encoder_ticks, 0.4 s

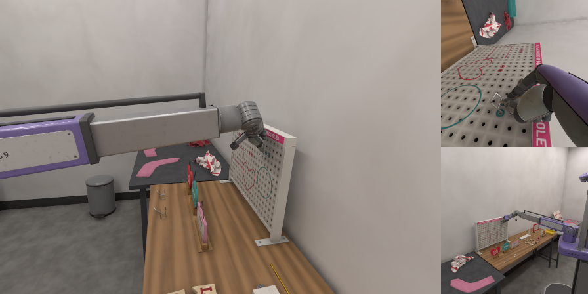R joints 14 97 259 48 -56 -112, 931 -89 343, 70 -14 -70, 31 94 13, 12, tips 23 44 120, 22 61 122, 4 83 123, -8 25 75, -17 29 66. Torso joints 694. Base. Camera 344 -616 567, 57 77 -29, 81 -58 6
2202,3148,259,2600,1411,779,12,23,44,120,22,61,122,4,83,123,-8,25,75,-17,29,66,694,0,0,2048

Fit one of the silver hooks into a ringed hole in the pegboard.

2198,3110,223,2709,1531,575,10,23,45,120,22,60,121,4,83,123,-8,25,75,-17,29,66,694,0,0,2048
